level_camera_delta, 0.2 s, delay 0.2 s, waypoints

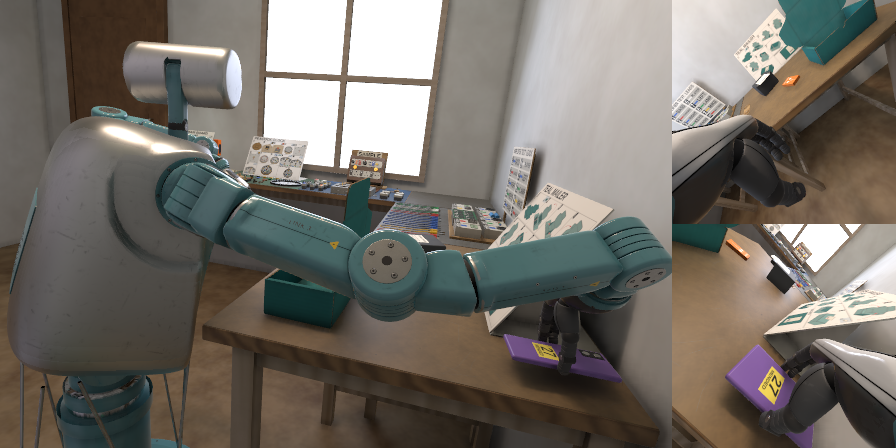R 370 305 538, 5 100 1, 22 -2 98, 67, tips 15 10 124, 21 92 128, 4 91 126. L -288 275 1181, 5 100 -1, -99 5 16, 46, tips 15 -16 124, 21 -77 126, 4 -78 125. Base. Camera 1152, 2 23 97, 100 -8 0

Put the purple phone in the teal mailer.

R480500500500500500486t500522497i500494501m500485499 L500500500500500500500t500500500i500500500m500500500 B500500500
